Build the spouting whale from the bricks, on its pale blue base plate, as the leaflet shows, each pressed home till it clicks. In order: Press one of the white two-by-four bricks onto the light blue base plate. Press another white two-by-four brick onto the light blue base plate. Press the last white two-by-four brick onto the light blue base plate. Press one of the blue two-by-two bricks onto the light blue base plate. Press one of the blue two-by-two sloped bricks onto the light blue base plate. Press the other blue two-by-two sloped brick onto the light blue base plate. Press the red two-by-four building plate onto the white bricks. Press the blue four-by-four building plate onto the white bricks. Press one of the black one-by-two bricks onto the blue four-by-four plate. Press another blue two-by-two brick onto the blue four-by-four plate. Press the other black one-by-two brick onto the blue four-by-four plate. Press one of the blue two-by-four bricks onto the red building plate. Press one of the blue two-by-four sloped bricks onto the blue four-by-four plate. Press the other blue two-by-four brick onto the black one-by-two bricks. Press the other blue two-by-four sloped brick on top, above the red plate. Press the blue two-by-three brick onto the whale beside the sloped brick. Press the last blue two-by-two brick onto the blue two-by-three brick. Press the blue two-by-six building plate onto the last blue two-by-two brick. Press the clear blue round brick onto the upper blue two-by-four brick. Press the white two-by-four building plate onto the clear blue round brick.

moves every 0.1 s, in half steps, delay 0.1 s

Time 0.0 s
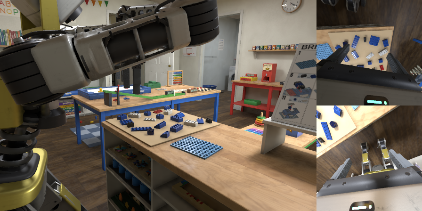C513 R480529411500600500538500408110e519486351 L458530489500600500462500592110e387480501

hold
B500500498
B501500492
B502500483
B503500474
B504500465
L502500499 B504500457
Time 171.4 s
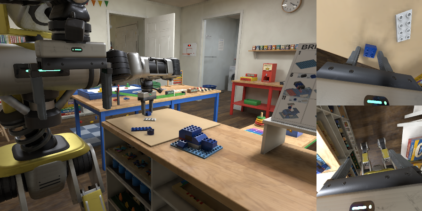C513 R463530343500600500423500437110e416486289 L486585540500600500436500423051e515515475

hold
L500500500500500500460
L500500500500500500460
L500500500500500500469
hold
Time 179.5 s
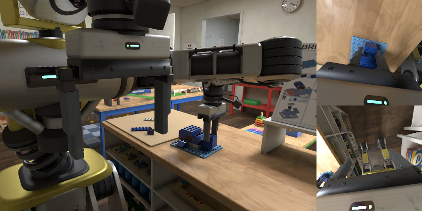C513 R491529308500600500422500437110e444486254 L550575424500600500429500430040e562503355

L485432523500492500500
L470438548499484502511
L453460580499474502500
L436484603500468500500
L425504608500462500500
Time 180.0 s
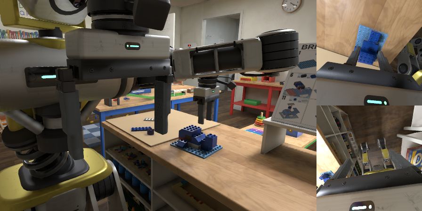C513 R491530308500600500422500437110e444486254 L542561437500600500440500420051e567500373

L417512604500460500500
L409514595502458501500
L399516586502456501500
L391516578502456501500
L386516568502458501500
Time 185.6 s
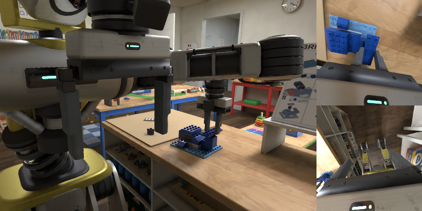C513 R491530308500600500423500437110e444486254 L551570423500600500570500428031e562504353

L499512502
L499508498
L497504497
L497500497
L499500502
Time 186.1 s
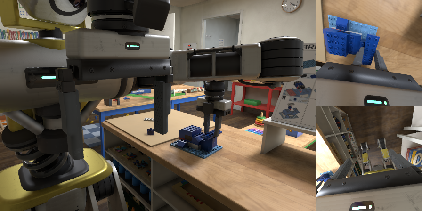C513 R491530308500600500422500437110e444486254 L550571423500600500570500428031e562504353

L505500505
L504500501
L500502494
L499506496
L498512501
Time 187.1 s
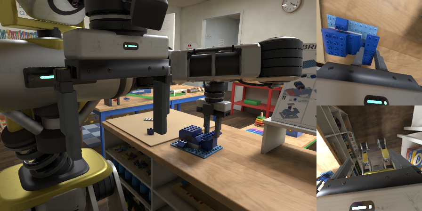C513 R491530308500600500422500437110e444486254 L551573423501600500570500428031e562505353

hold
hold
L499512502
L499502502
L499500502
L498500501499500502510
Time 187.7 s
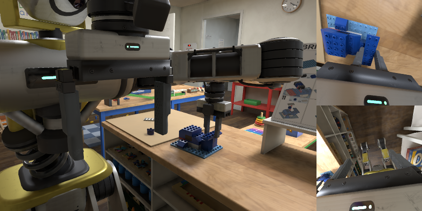C513 R491530308500600500422500437110e444486254 L551573423500600500570500428031e562505353

L498500501499500502508
hold
hold
L500496500
L500482500
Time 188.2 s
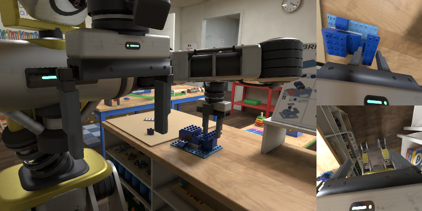C513 R491529308500600500422500437110e444486254 L550572424499600500570500428041e562505354

L501468498
L501476498
hold
L500500500
L500500500500500500473
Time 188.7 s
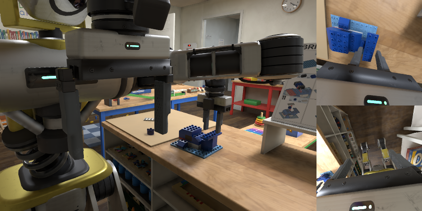C513 R491530308500600500423500437110e444486254 L551568423499600500570500428039e562503353

hold
hold
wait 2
L500506500
L500512500
L500516500
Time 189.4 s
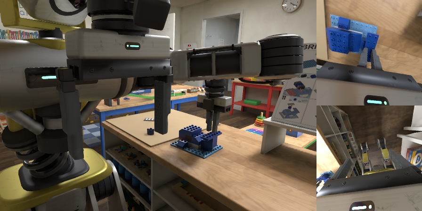C513 R491530308500600500423500437110e444486254 L550569423499600500570500428012e562503353

L500516500
L500514500
L500518500
hold
hold
L500508500
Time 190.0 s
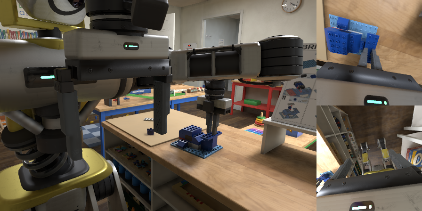C513 R491530308500600500422500437110e444486254 L551570423500600500570500428012e562504353

L500500500
L500498500
L499494502
L496476505
L491458516501502498500
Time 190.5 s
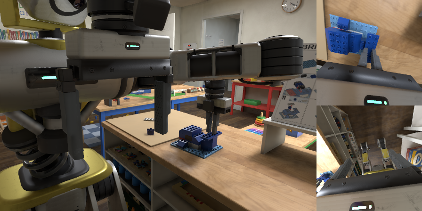C513 R491530308500600500422500437110e444486254 L550568424499600500570500428012e562503353

L473458546500504500500
L455470579500506500538
L446488599500508500500
L438502603500508500500
L426512594500510500500
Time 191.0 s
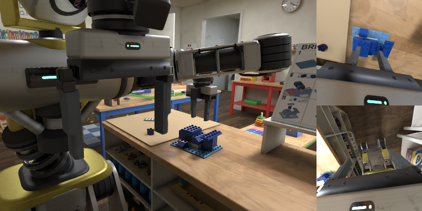C513 R491530308500600500423500437110e444486254 L539562444500600500566500424050e568501379

L411516581500510500500
L399518566502510501500
L391518551502510501500
L387520535502510501500
L386528523500510500500
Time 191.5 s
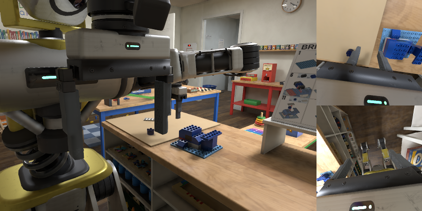C513 R491530308500600500423500437110e444486254 L512566460500600500558500419050e564504411

L398540516500508500500
L418550513502506501500
L450550507
L478540504
L496524501500502500500
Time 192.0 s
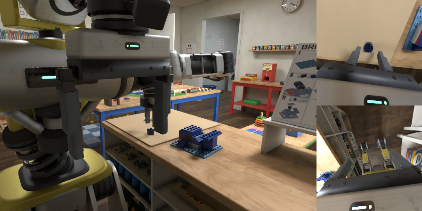C513 R491530308500600500422500437110e444486254 L494578463500600500554500416050e555509428

hold
hold
hold
L500502500499488502500
L500506500499478502500
L502516501500484500500
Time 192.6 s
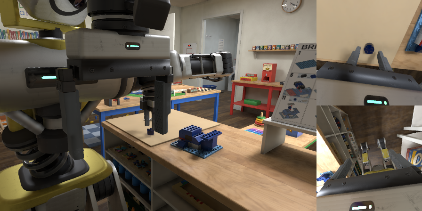C513 R491530308500600500422500437110e444486254 L493579463500600500559500419050e555509428

L502526501
L500526500500498500500
L500518500
L500510500
hold
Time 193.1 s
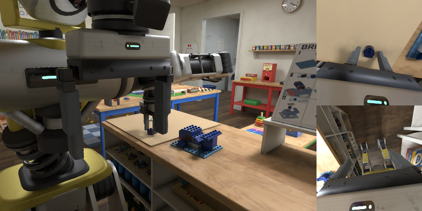C513 R491530308500600500423500437110e444486254 L494585463500600500563500422050e554510429

hold
L500500500500500500460
L500500500500500500460
L500500500500500500460
L500500500500500500490
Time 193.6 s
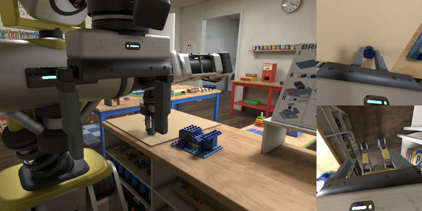C513 R491530308500600500422500437110e444486254 L494585463500600500563500422030e554510429

L500500500500500500490
L500500500500500500490
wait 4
L500472500
L502438501
L513408499
L532394496500496500500
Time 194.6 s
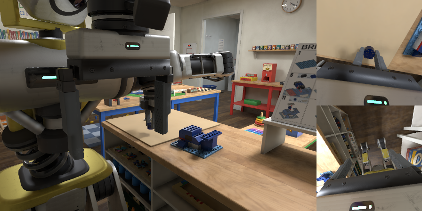C513 R491530308500600500422500437110e444486254 L495573463500600500563500422030e556508426

L565406491500494500500
L595430485498494499500
L612458479498494499500e543490404
L612482469500494500500
L599498442500494500500
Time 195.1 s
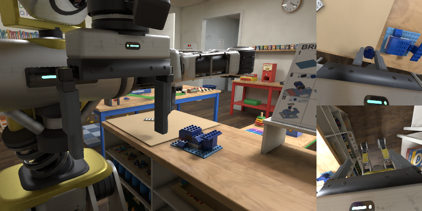C513 R491529308500600500423500437110e445486254 L519557459499600500567501426030e566505404

L584508420501494498500
L570520411499494498500
L559534421498496499500
L540540447
L520538474500498500500
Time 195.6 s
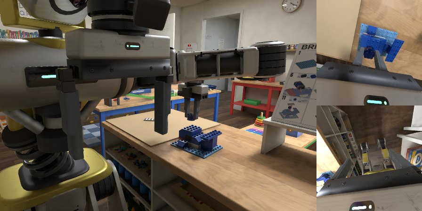C513 R491530308500600500422500437110e445486254 L536563439499600500570500428030e568504374

L507524491
hold
hold
hold
L501506502
L501512504
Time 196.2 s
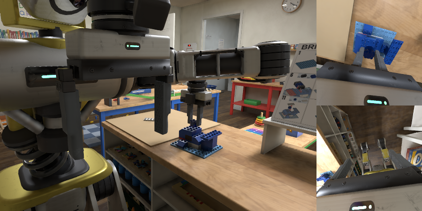C513 R491530308500600500423500437110e444486254 L537567438500600500570500429030e568505373

L499512502
L499508498
L497504497
L496500499
L499500502
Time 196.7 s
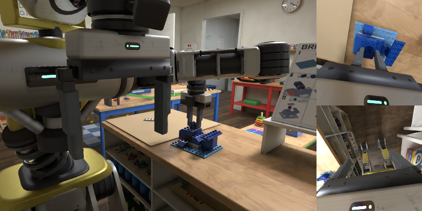C513 R491530308500600500422500437110e444486254 L537569438500600500570500429030e568505373

L503500503
L502500499
L499502496
L499506498
L500510500
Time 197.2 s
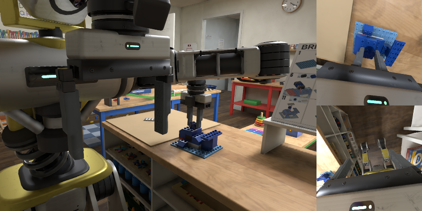C513 R491530308500600500422500437110e444486254 L537569438500600500570500429030e568505373

L499518502
L499524502
L500522500
L500524500
hold
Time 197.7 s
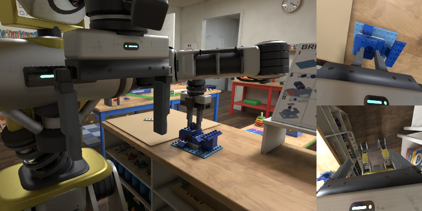C513 R491530308500600500422500437110e444486254 L537570438500600501571500429031e568505373

L500524500
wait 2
L500512500
L500502500
L500500500
L499500502500500500510
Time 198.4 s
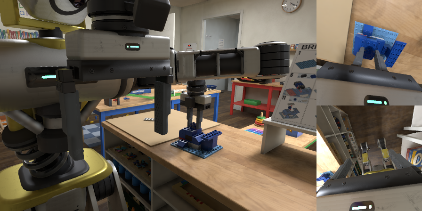C513 R491530308500600500422500437110e444486254 L537570438500600500570500429030e568505373

L499500502500500500509
hold
hold
L500494500
L500470500
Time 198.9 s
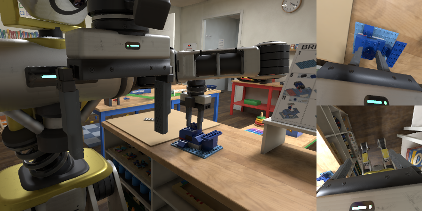C513 R491529308500600500422500437110e444486254 L537569438500600500570500429039e568505373

L497446503500504500500e500500500
L482440526500510500500
L466448557500518500511
L449474586498526499500
L436498603498532499500
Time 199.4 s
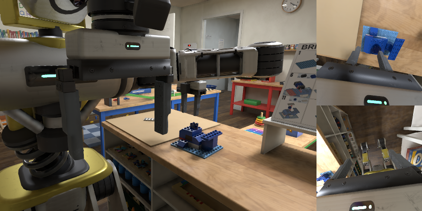C513 R491530308500600500422500437110e444486254 L530557449500600500561500421050e569504388

L432514612500536500500
L432520612502538501500
L432522612502542501500
L431522614502542501500
L431522614502542501500
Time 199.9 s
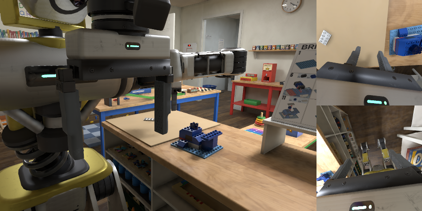C513 R491530308500600500422500437110e444486254 L512561479500600499529499404050e558507423

L434522612502542499500
L434524611502540499500
L435530609502536501500
L441544600502532501500
L452556584502528499500
